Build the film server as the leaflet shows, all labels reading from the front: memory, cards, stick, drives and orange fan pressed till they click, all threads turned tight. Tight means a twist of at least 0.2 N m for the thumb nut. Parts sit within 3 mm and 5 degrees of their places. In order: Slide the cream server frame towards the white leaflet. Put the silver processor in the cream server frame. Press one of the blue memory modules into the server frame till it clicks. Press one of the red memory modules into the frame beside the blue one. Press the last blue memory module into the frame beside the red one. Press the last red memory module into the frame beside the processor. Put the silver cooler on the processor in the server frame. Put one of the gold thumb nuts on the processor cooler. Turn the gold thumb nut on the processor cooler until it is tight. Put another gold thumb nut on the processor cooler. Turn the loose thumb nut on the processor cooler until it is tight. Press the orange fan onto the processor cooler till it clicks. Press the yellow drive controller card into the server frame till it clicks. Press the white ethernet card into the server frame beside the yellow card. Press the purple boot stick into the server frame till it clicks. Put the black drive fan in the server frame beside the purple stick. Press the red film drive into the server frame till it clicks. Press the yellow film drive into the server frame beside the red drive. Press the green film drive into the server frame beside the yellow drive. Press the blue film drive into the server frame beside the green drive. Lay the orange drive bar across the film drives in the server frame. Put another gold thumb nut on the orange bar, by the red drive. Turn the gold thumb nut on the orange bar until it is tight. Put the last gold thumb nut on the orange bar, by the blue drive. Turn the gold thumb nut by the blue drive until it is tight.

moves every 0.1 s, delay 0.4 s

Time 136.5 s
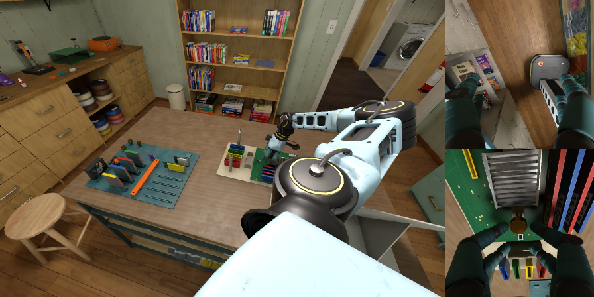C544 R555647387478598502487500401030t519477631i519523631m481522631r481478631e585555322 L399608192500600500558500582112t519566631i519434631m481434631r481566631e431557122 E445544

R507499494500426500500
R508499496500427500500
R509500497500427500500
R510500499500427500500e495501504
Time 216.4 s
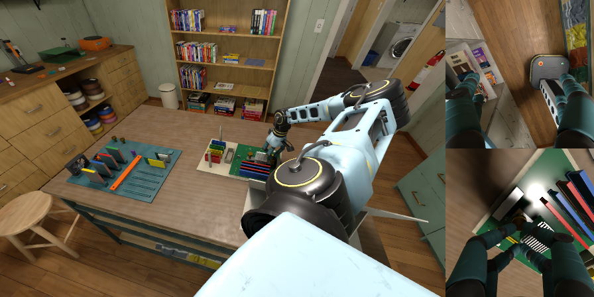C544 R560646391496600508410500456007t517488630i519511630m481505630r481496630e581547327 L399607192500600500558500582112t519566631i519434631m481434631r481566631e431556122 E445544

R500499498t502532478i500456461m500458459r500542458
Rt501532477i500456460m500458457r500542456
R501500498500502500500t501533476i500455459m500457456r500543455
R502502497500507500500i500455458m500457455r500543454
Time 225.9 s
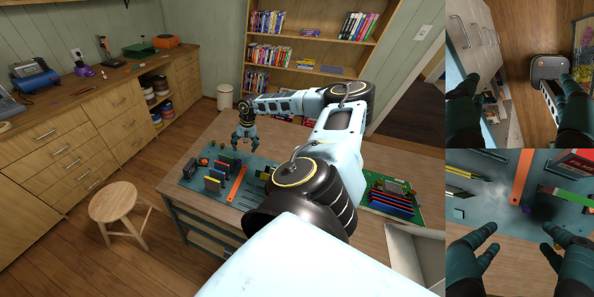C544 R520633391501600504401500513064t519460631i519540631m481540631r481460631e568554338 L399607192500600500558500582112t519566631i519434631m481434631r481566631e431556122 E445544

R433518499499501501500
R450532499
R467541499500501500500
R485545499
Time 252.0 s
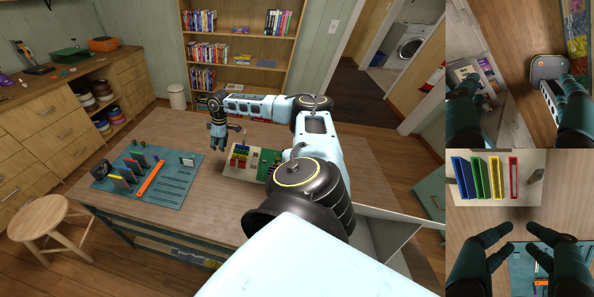C544 R492632388501600500473500404018t519483631i519517631m481517631r481483631e551565345 L399608192500600500558500582112t519566631i519434631m481434631r481566631e432556122 E445544

R463523496
R483519498
hold
hold
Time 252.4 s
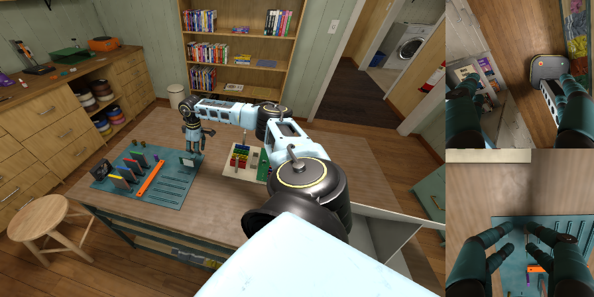C544 R467636386501600499474499403018t519483631i519517631m481517631r481483631e528572346 L399608192500600500558500582112t519566631i519434631m481434631r481566631e432556122 E445544

hold
hold
hold
hold
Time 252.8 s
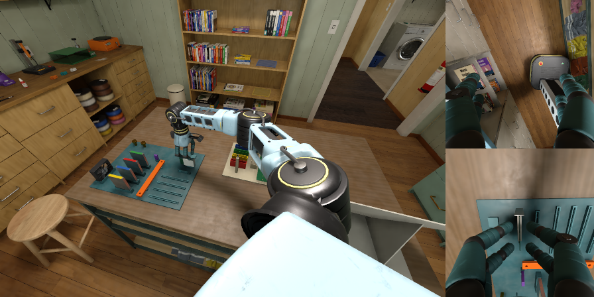C544 R460642386501600499474500403018t519483631i519517631m481517631r481483631e523574345 L399608191500600500558500582112t519566631i519434631m481434631r481566631e432557122 E445544

hold
R502500500
hold
hold
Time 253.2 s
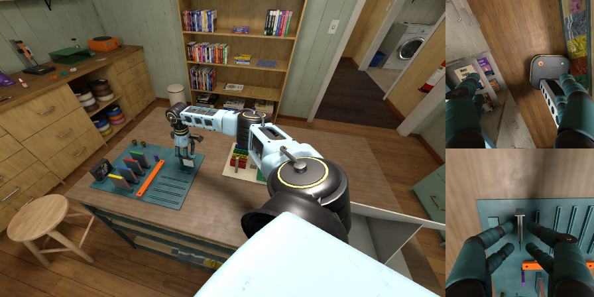C544 R460642386501600500474500403018t519483631i519517631m481517631r481483631e523574345 L399608191500600500558500582112t519566631i519434631m481434631r481566631e432556122 E445544

hold
R501506499500500501500
R502512498
R502517498501500501500
R501518499
R501513499
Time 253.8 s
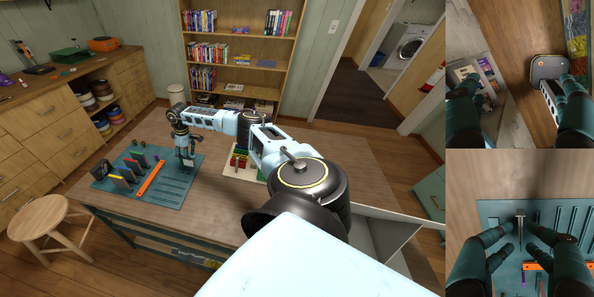C544 R460643386500600500474500403018t519483631i519517631m481517631r481483631e524574345 L399608192500600500558500582112t519566631i519434631m481434631r481566631e432556122 E445544

hold
hold
Rt500505500i500495500m500496500r500504500
hold
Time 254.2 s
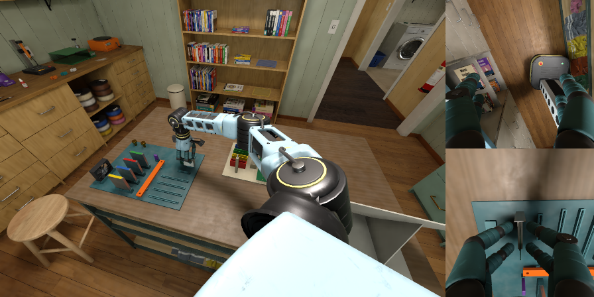C544 R460648385500600500474500403018t519483631i519517631m481517631r481483631e523577344 L399608191500600500558500582112t519566631i519434631m481434631r481566631e432556122 E445544

Rt500506500i500495500m500496500
Rt500506500i500495500m500496500r500504500
Rt500506500i500495500m500496500r500504500
Rt500501499i500499500m500496500
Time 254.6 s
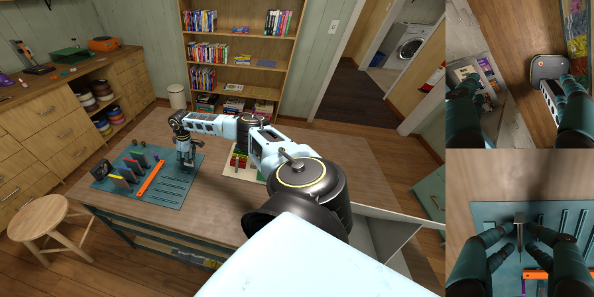C544 R461649385500600500474500403011t519487631i519514631m481514631r481486631e523577344 L399608192500600500558500582112t519566631i519434631m481434631r481566631e432557122 E445544

Rt500500499i500500499m500501500r500504500
Rt500511495i500484493m500487494r500512494
Rt500521490i500471484m500473485r500525486
Rt500526484i500463474m500464474r500533476
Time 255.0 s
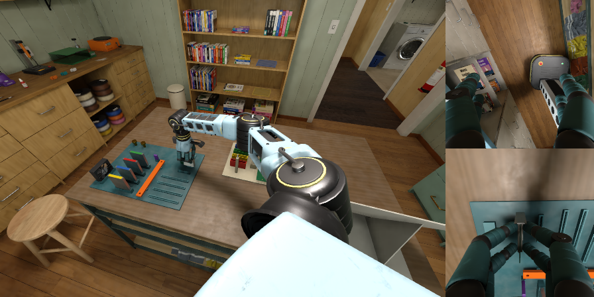C544 R461649386500600500474500403005t519491632i519512632m481511631r481489631e523577344 L399608192500600500558500582112t519566631i519434631m481434631r481566631e432556122 E445544

Rt500525485i500463474m500465475
Rm500466476
hold
hold
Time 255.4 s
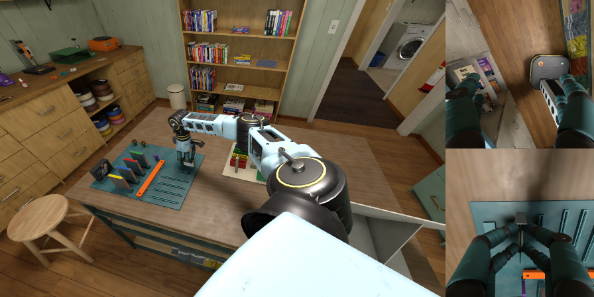C544 R461649385500600500474500403002t519493630i519510631m481509630r481492630e523577344 L399608191500600500558500582112t519566631i519434631m481434631r481566631e432556122 E445544

R501490499
R501483499
R501483500
hold
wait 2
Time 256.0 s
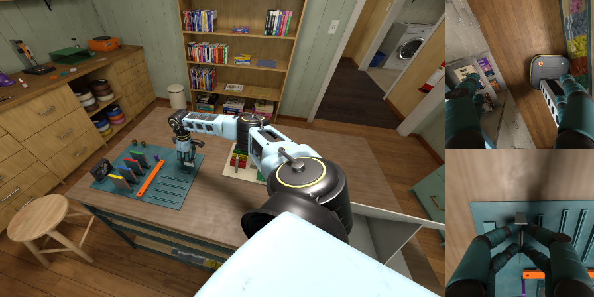C544 R461648385500600501474500403001t519493630i519510631m481509630r481492630e524576344 L399608191500600500558500582112t519566631i519434631m481434631r481566631e432556122 E445544

hold
B496498505
B486493519
B474486537
